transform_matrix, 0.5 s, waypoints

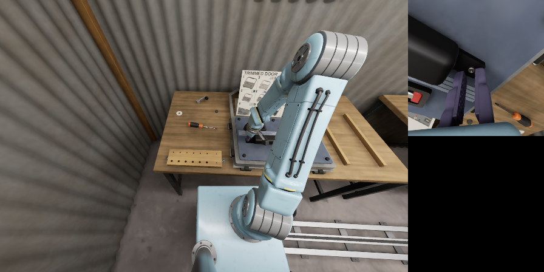R 440 -66 102, 0 0 -100, -69 73 0, 13. Base. Head 0 55. Camera 12 185 742, 57 0 -82, 0 -100 0
matrix: -0.727 -0.686 0.000 0.440 -0.686 0.727 -0.003 -0.066 0.002 -0.002 -1.000 0.102; gripper: 0.013
base: 0.000 0.000 0.000
head: 0.000 0.961

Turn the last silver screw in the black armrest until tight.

matrix: 0.357 -0.934 0.006 0.438 -0.934 -0.357 0.002 -0.072 0.001 -0.006 -1.000 0.103
